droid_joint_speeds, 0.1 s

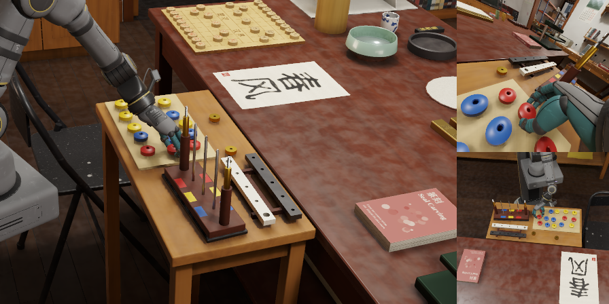R joints 3 23 6 121 111 -43 -25, 477 -95 25, 33 0 -94, -1 -100 0, 28, tips 13 20 104, 20 60 105, 5 60 105. Torso joints 462. Base. Camera -472 -1236 944, 60 60 -53, 74 -67 6

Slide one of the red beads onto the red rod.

[0.16, -0.33, 0.06, -0.09, 0.37, -0.11, -0.60, 0.85, 0.000, 0.000, 0.000, -0.007, -0.009, 0.006, 0.000, 0.000, 0.000, 0.000, 0.000, 0.000, 0.00]
